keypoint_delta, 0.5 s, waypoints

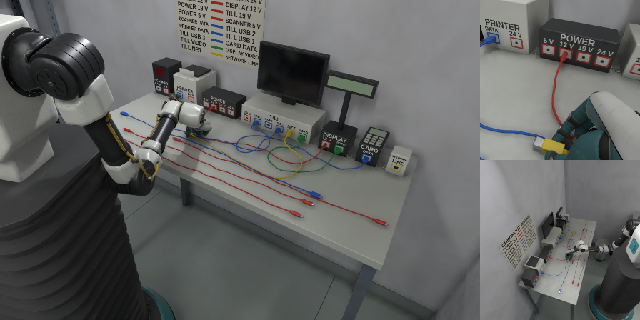R -170 680 1103, -41 86 29, 57 0 82, 2, tips 16 33 125, 16 58 126, 6 44 72, -10 41 63, -21 39 57. Base. Camera 695, 2 59 81, 100 -3 0

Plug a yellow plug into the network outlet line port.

R501485499503501503499501495t500520493i503481493m500500495r500500495l500501496 B500500500
